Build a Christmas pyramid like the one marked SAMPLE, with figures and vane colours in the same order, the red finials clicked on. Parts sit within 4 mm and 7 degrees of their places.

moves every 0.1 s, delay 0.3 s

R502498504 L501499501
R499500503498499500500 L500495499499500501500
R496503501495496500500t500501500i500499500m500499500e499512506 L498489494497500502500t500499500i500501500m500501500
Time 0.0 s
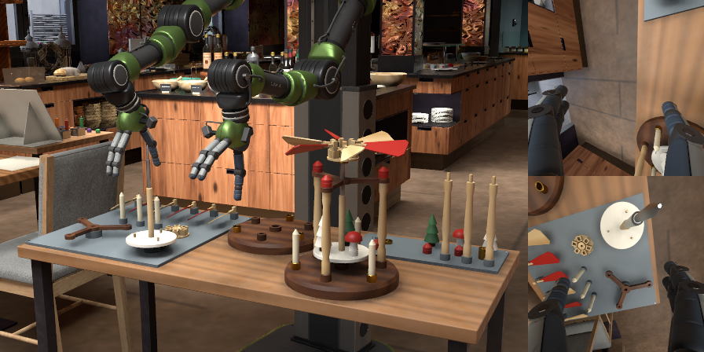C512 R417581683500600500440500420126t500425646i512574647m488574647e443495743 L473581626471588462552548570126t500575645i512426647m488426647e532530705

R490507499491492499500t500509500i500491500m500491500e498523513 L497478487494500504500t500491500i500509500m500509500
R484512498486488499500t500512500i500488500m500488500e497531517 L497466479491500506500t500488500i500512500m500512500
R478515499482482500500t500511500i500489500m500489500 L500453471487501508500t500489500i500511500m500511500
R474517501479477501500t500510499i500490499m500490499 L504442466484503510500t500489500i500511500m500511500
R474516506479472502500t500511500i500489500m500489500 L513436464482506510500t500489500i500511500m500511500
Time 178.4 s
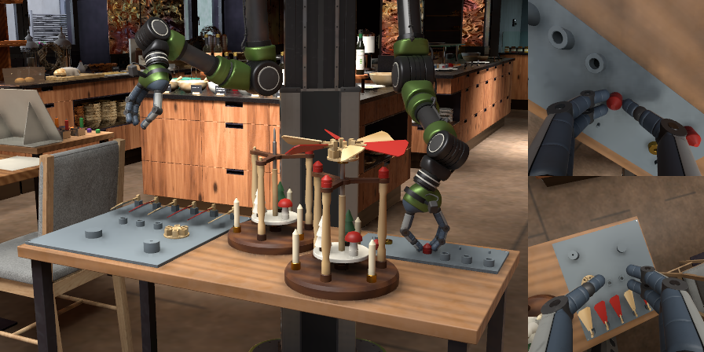C512 R417556707463591483427483566030t500476645i512523647m488523646e496533766 L595627660513599501401513496020t500518644i512482646m488481646e599530736

Lt500496500m500510500
Lt500495500i500507500m500506500
Lt500499499i500502499m500502499
Lt500489496i500508497m500508497
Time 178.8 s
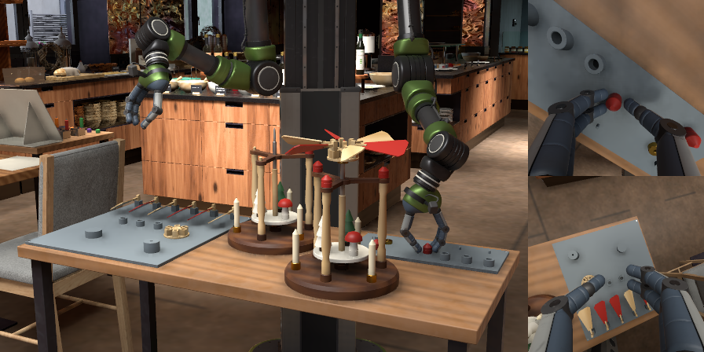C512 R416556707463591483427483566030t500476645i512523647m488523646e496533766 L595627660512599501401512496017t500518646i512483647m488484647e599530736

Lt500480491i500515493m500516493
Lt500480491
Lt500483492
hold
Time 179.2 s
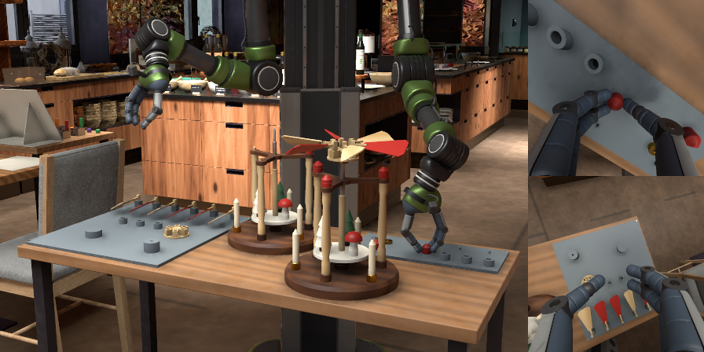C512 R417556707463591483427483566030t500476645i512523647m488523646e496533766 L595628660512599501401512496012t500516645i512486647m488487647e599530736

Lt500484493
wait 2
L500493501
L499485501
L494474504499501501500
L486465507498503501500
L474456515496505502500
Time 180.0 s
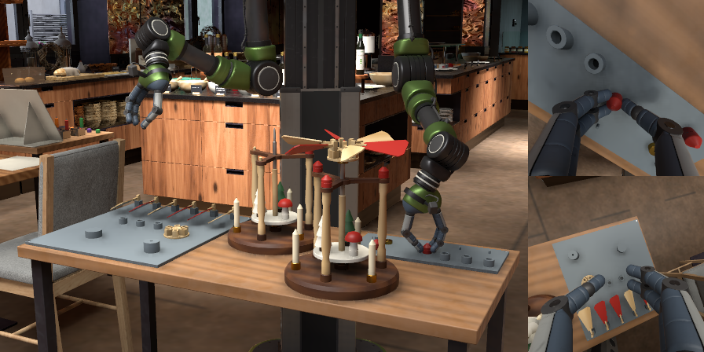C512 R417556707463591483427483566030t500476645i512523647m488523646e496533766 L595627660513599501401513496011t500515644i512486646m488487647e599530737

L464449520494507502500t500482492i500517493m500517493
L455445525494508504500t500479490i500519492m500519491
L451444525494508505500t500477488i500520490m500521490
L448444525495508506500
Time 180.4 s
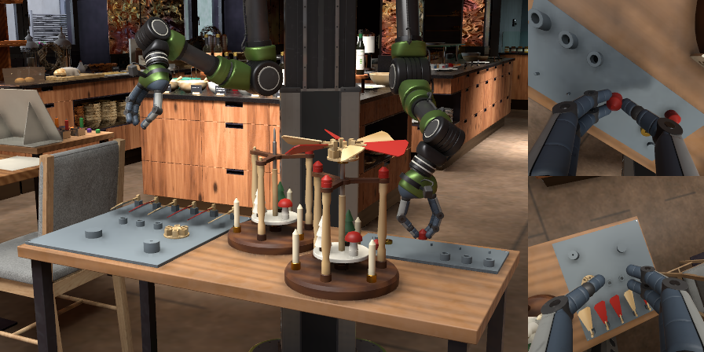C512 R417556707463591483427483566030t500476645i512523647m488523646e496533766 L591617661511599498401511499011t500515644i512486646m488487647e598532745

L447445525495508507500i500520491
L446446525497508508500
L443449523498508508500
L439454518501510505500
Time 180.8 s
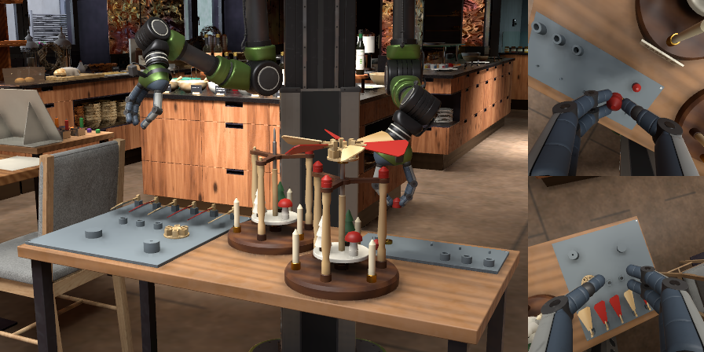C512 R416556707463591483427483566030t500476645i512523647m488523646e496533766 L573596670506599489401506508010t500514644i512486646m488488646e597534761

L433460511502511502500
L428468502504512499500
L424475495506511496500
L422479491506511493500
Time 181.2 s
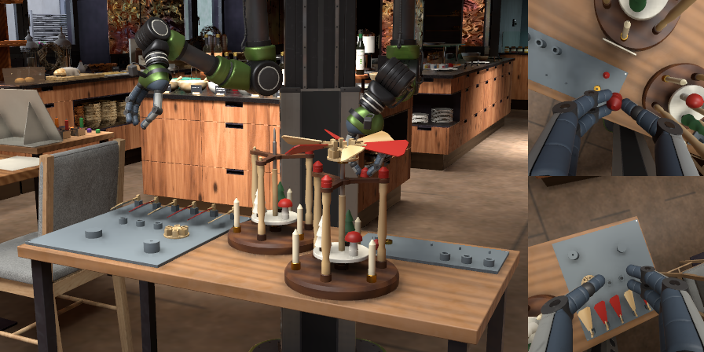C512 R417556707463591483427483566030t500476645i512523647m488523646e496533766 L554580677498599487402500518010t500514644i512486646m488488646e596534761

L421480491505510492500
L422480494504508493500
L424480496503506494500
L431484499501505495500
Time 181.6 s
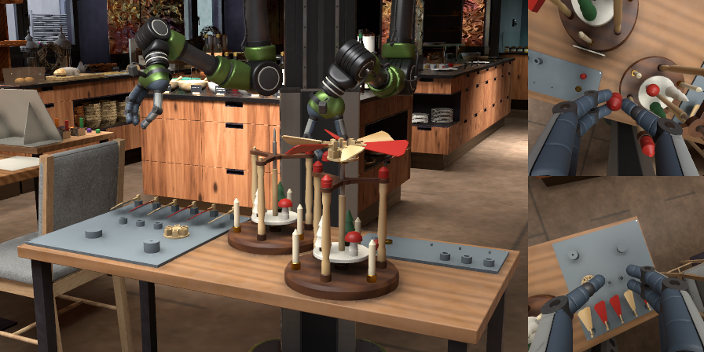C512 R417556707463591483427483566030t500476645i512523647m488523646e496533766 L532573675501600492404503529010t500514644i512486646m488488646e589533749

L441490500500504496500
L458500502
L473507502
L487508502
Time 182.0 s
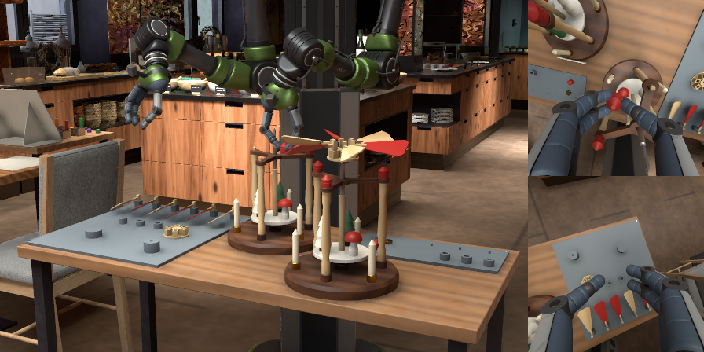C512 R416557707463591483427483566030t500476645i512523647m488523646e496533766 L504566673510599496408511538010t500514644i512486646m488488646e569524732

Lt500483493i500516493m500516493
Lt500485494i500514494m500515494
hold
hold
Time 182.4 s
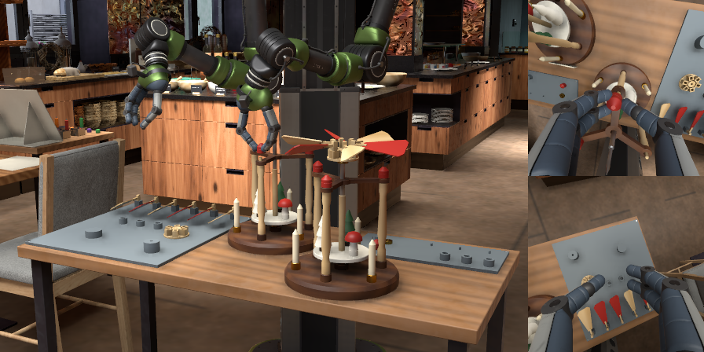C512 R416557707463591483427483566030t500476645i512523647m488523646e496533766 L495568674511599496409512539010t500514644i512486646m488488646e565522730

L501500501
L502502501502500500500
L502503502
L502503501502500499500
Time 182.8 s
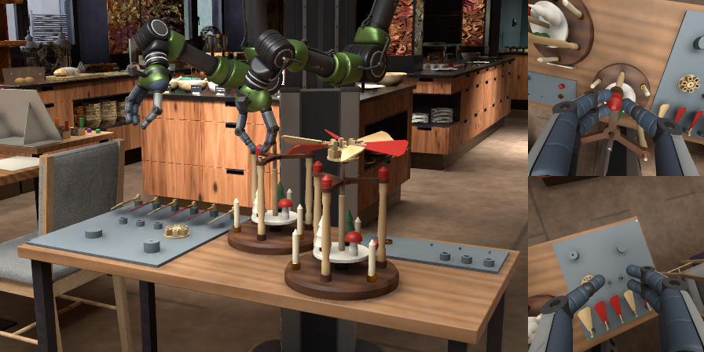C512 R416556707463591483427483566030t500476645i512523647m488523646e496533766 L495568674511599495409512539010t500515645i512486646m488488647e565522730

L502503501
L501504501
L501505502
L501506502
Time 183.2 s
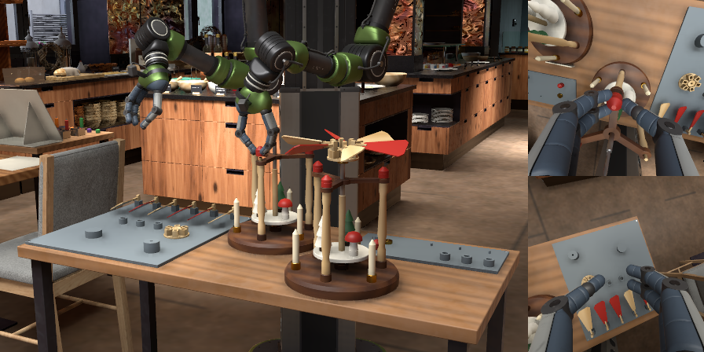C512 R416557707463591483427483566030t500476645i512523647m488523646e496533766 L495570674512599497409512539010t500515645i512486646m488488647e565522730

L501506501
L501506501
L501504501
hold
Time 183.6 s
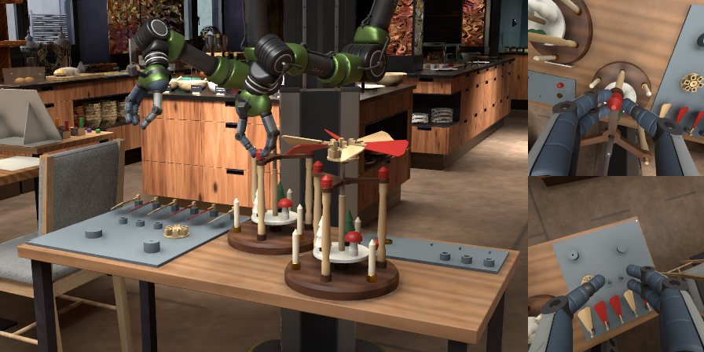C512 R416557707463591483427483566030t500476645i512523647m488523646e496533766 L495572674512599498409512539010t500515645i512486646m488488647e565522730

Lt500482492i500516493m500517492
Lt500479490i500518492m500519491
L501499501t500477489i500520491m500520490
hold
hold
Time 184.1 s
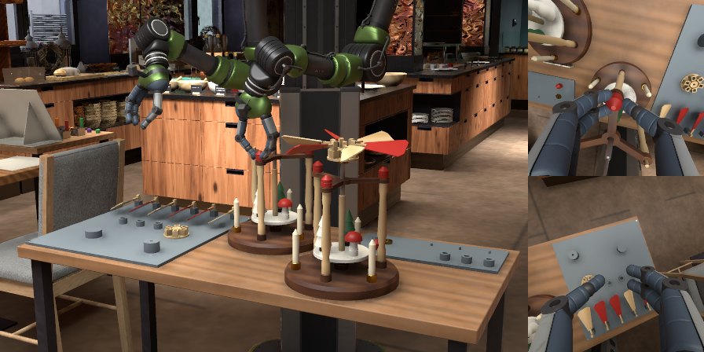C512 R416556707463591483427483566030t500476645i512523647m488523646e496533766 L495572674512599498409512539010t500515644i512486646m488488646e565522730

hold
hold
hold
L502501502
L502503502
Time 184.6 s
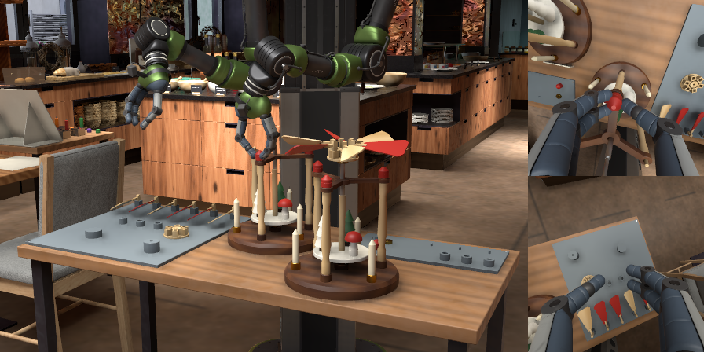C512 R416556707463591483427483566030t500476645i512523647m488523646e496533766 L495572674512599498409512539010t500514644i512486646m488488646e564522730

L503505502500500501500
L503507502
L503509502
L502511502
L502513502
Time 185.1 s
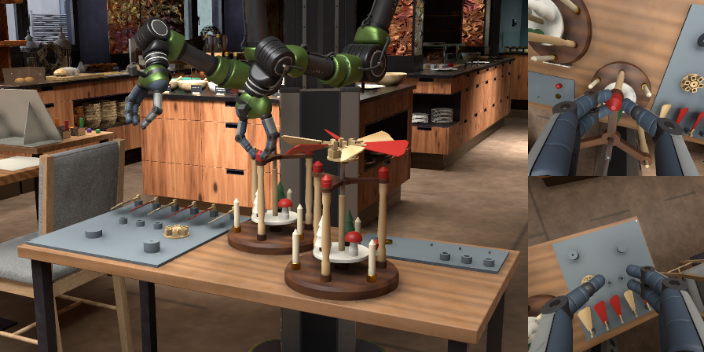C512 R416556707463591483427483566030t500476645i512523647m488523646e496533766 L495572674511599497409511539010t500514644i512486646m488488646e565522730

L502514502t500477488i500519492m500520491
L503514502
L501499500500500500500
L501499500
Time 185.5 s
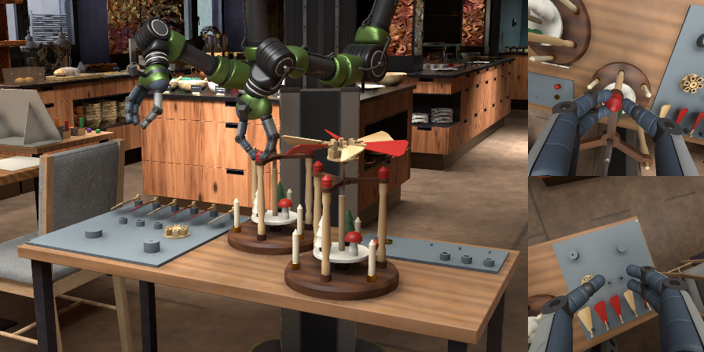C512 R416556708463591483427483566030t500476645i512523647m488523646e496533766 L495573674511599497409511539010t500514644i512486646m488488646e565522730

hold
hold
hold
hold
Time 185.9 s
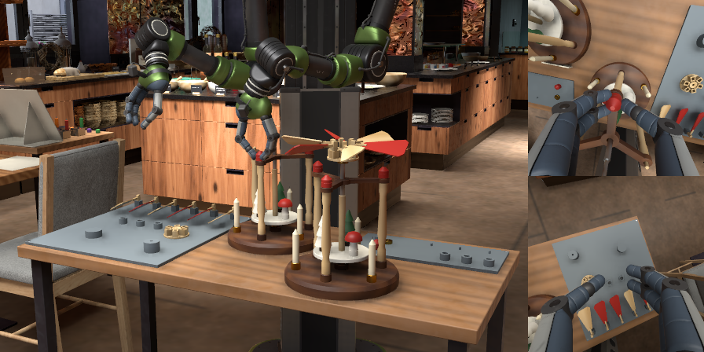C512 R416557707463591483427483566030t500476645i512523647m488523646e496534766 L494573674511599497409511539010t500513643i512486646m488487646e565522730

Lt500486494i500513495m500513495
L501500501t500498499i500502499m500502499
L501499500t500501500i500499500m500499500
R502500500 Lt500502500i500498500m500498500
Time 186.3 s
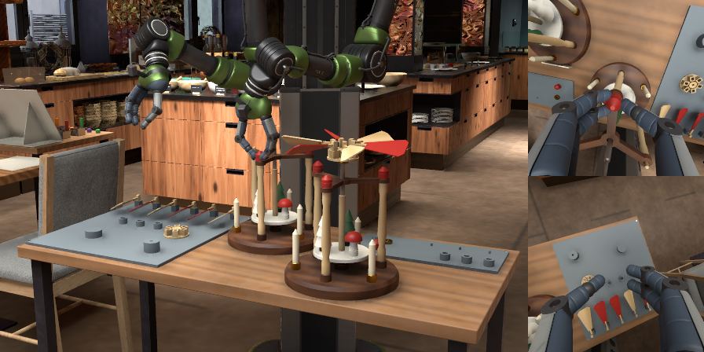C512 R416556707463591483427483566030t500476645i512523647m488523646e496533766 L495573674511599497409511539010t500513643i512486646m488487646e565522730

R508499497501500499500 L501498501t500503500i500497500m500497500
R517498494502499498500 L501497501t500506500i500494500m500492500
R530496488504499496500 L501491501t500508501i500494500m500491500
R542495482505498494500 L503484501t500506501m500494500
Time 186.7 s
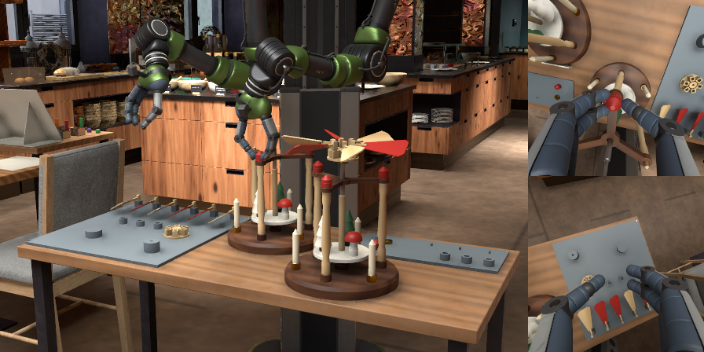C512 R417557707463591483427483566030t500476645i512523647m488523646e496533766 L495573674511599497409511539015t500516644i512483647m488485647e565522730

R555494475506498492500 L510476502500500501500t500503501i500498500
R565494471507498492500 L521474504499500503500t500503501i500497500m500498500
R572494469507498492500 L540482508498500505500m500498500
R576494469506497493500 L557494513497501508500
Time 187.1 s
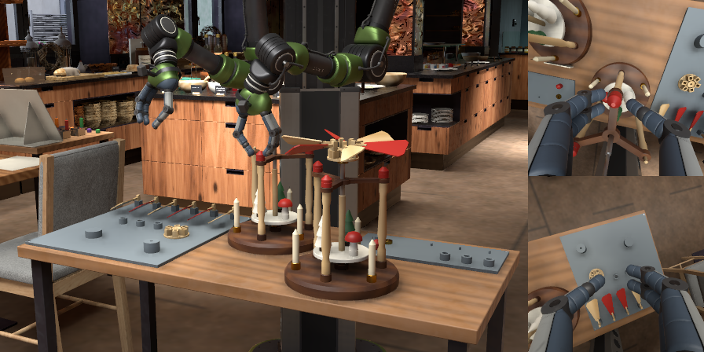C512 R429555701469594488425483564030t500476645i512523647m488523646e496533769 L495568674510599497409511539029t500524645i512477647m488477647e565522730

R578494470505497493500 L570506517497500508500
R580495472504497494500 L575513519498498507500
R580498475503497494500 L575518518499496505500
R580502478502497494500 L574522517500494504500
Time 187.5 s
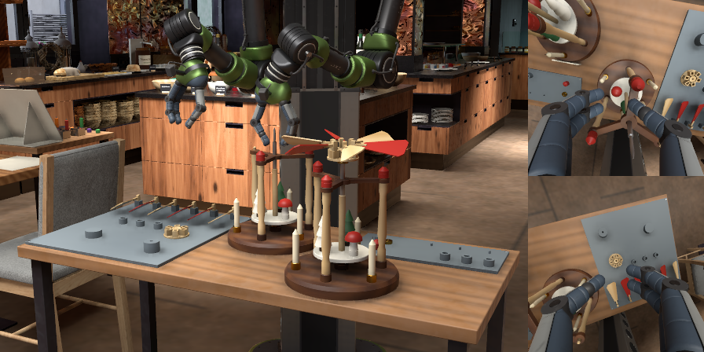C512 R450554692475597494423484561030t500476645i512523647m488523646e494533771 L508565676504600495408506539033t500526645i512475647m488475647e573527735

R581507482501496493500 L573525517500493503500
R581511485501496493500 L572528518501491502500
R581515489500496493500 L570530520502490501500
R580519493500497494500 L568532522503489500500
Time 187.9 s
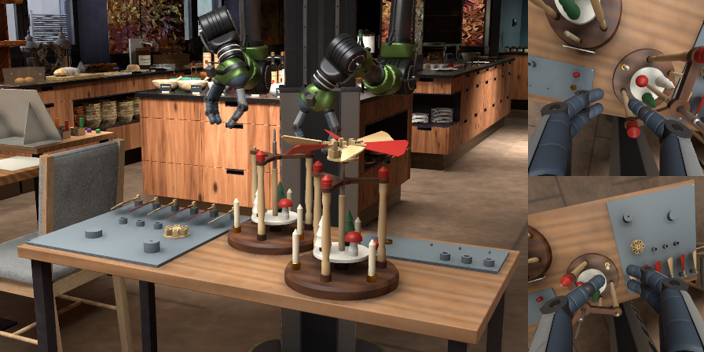C512 R476554683481598498420486558030t500476645i512523647m488523646e489533771 L533571681497600493406500535033t500526645i512475647m488475647e590533751

R579524496500497494500 L566535524503488500500
R578528499500496495500 L564538524503488499500
R576533500500497495500 L562542524503488499500
R574538501500497496500 L559545523502488499500
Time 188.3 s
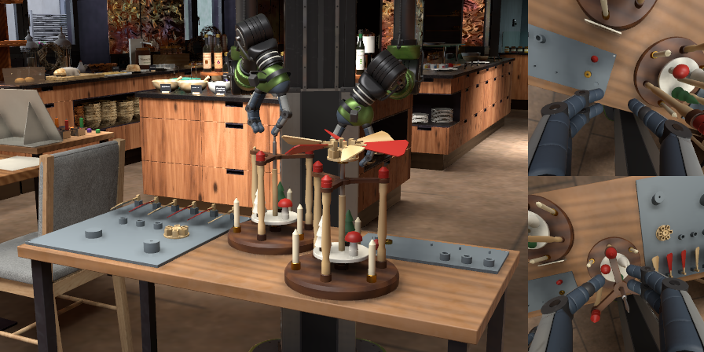C512 R506560679488599498417491554030t500476645i512523647m488523646e485534769 L559582688496600496403497522033t500526645i512475647m488475647e599534770

R571542502501498497500 L556548521502488499500
R569547502 L553550520502489499500
R566551501501499499500 L546548518502490499500
R563555499501499501500 L539543516501492498500
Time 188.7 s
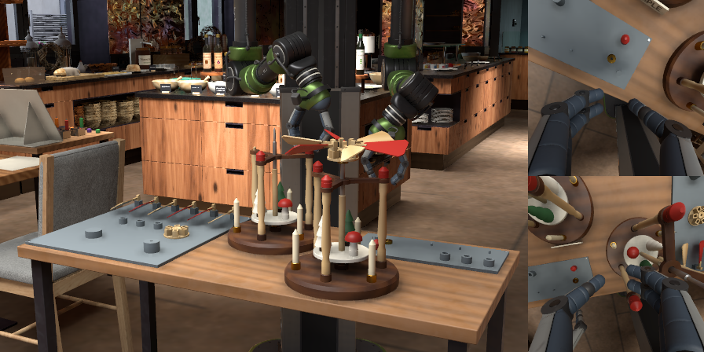C512 R528570679491600499415493552030t500476645i512523647m488523646e484534766 L576595695496600498401496510033t500526645i512475647m488475647e598533779

R559558497501499501500 L529533513501494498500
R555561493502498501500 L520524510
R546561486502497501500 L511514506500498499500
R536559479503497500500
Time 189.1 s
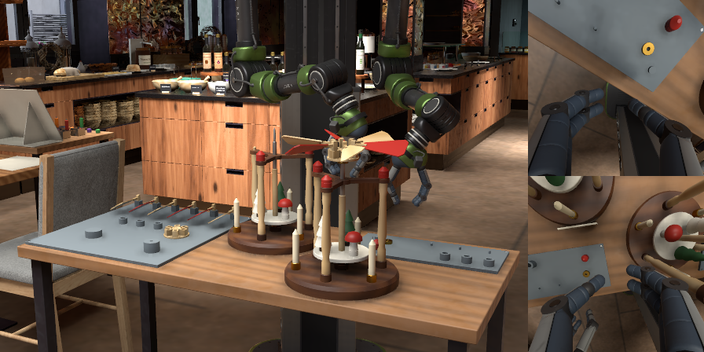C512 R552590679490599501414491550030t500476645i512523647m488523646e490534756 L593611701496600500400496498033t500526645i512475647m488475647e592532782

R524553477
R514545479502499499500 L500500501
R506535485501499499500
R502526491
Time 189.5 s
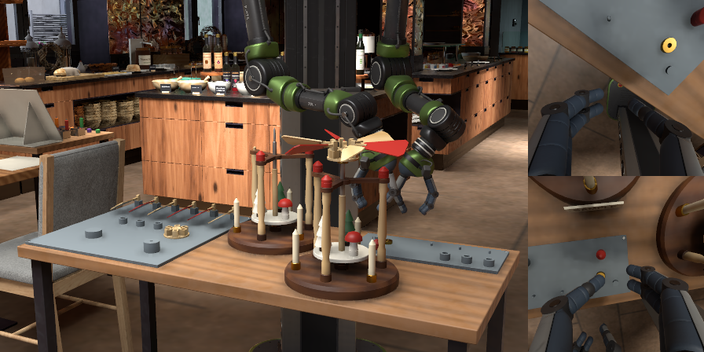C512 R565607674488599504413488547030t500476645i512523647m488523646e499532746 L596615702497600500400497496033t500526645i512475647m488475647e591532781

R500515496
hold
R499502500
R499500500500500500500
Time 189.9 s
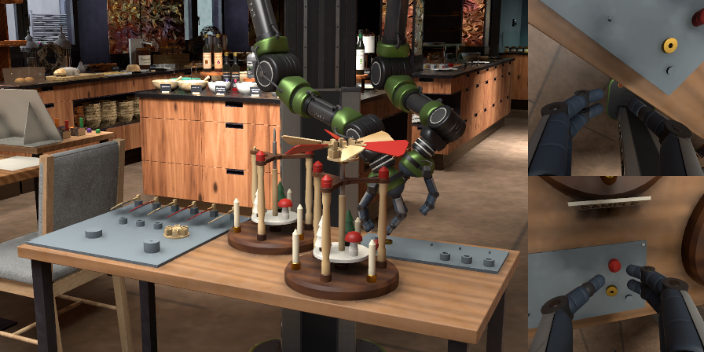C512 R568619669489599505412488546030t500476645i512523647m488523646e507528736 L596615702497600500400497496033t500526645i512475647m488475647e591532781

hold
hold
hold
hold
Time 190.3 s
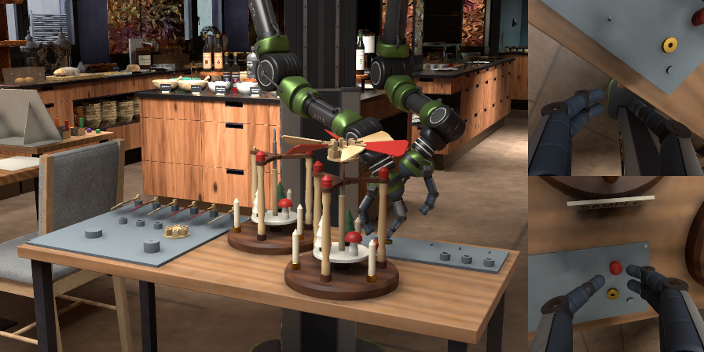C512 R568620669489599505412488546030t500476645i512523647m488523646e508528735 L596615702497600500400497496033t500526645i512475647m488475647e591532781

hold
L498499501
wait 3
R499504500
R498510500t500502500i500499500m500499500
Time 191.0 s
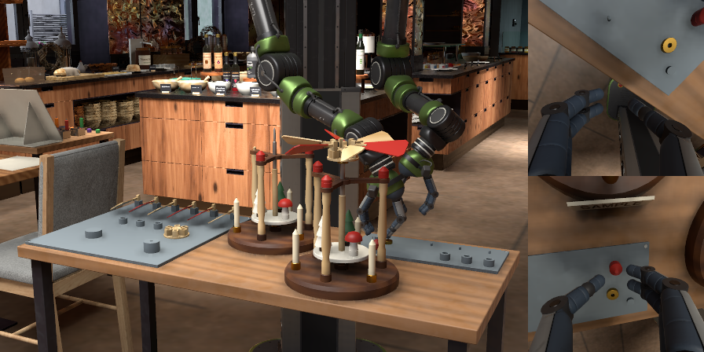C512 R567620669489599505412488546030t500476645i512523647m488523646e508528735 L595615702497600500400497496033t500526645i512475647m488475647e591532782

R498515500t500504499i500496499m500497499
R498516500500500499500t500501500i500499500m500499500
R498515500t500504499i500496499m500496499
R498512500t500498501i500501501m500501501
R499508501t500504499i500496499m500497499
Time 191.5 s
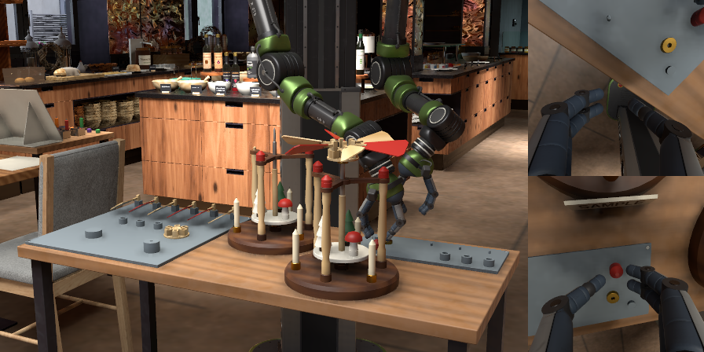C512 R567624668489599506412488546026t500478645i512521646m488521646e509527733 L595615702497600500400497496033t500526645i512475647m488475647e591532782

Rt500498501i500501501m500501501
Ri500501500
Rt500501501i500497500m500497500
Rt500508501i500495500m500493500
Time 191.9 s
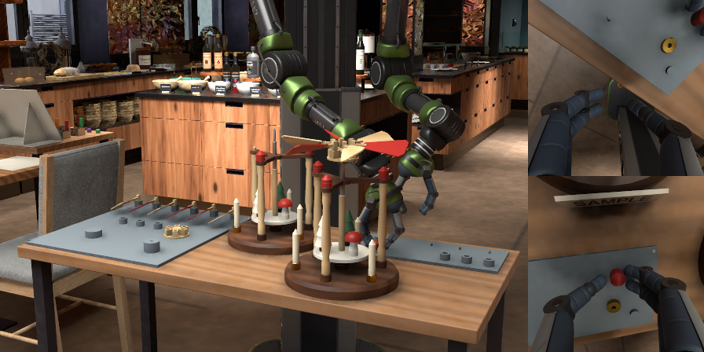C512 R567627668489599506412488546024t500479645i512520646m488520646e511526731 L595615702497600500400497496033t500526645i512475647m488475647e591532782

Rm500495500
Rt500504500i500496500m500495500
Rt500503499i500497499m500496499
Rt500512494i500489495m500488495
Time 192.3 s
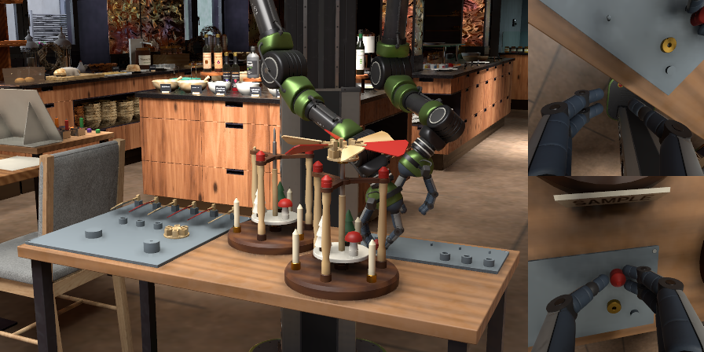C512 R567627668490599505412489546015t500485645i512517647m488516647e511526731 L595615702497600500400497496033t500526645i512475647m488475647e591532782

Rt500521489i500482492m500482492
Rt500524487i500480492m500480491
Ri500481492
hold
hold
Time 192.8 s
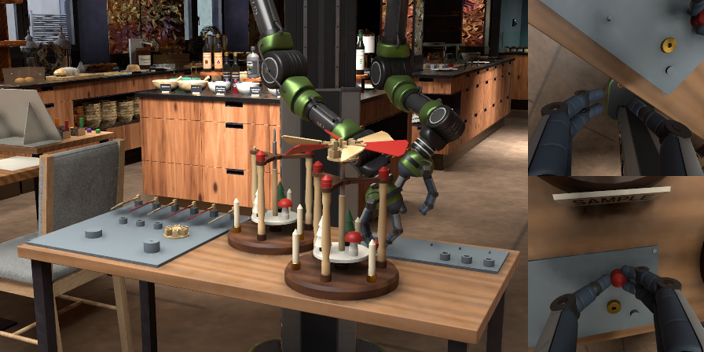C512 R567628668490599506412488546011t500486644i512515646m488515646e511526731 L595615702497600500400497496033t500526645i512475647m488475647e591532782

R499494501
R499488501
R497477504
R493469508499499500500
